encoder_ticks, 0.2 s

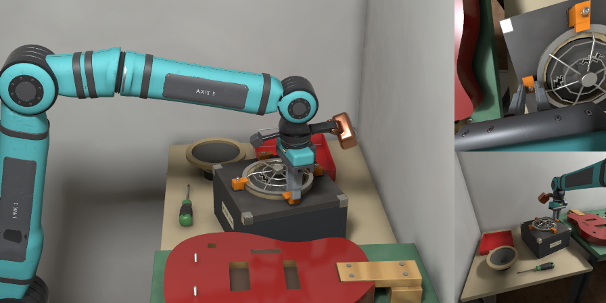R joints 33 6 95 0 78 -14, 615 -359 931, 0 0 -100, 33 94 0, 19. Base. Camera -357 -1456 1814, 52 72 -47, 81 -59 -2
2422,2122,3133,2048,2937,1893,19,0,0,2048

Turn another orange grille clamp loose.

2423,2122,3133,2048,2937,1892,30,0,0,2048
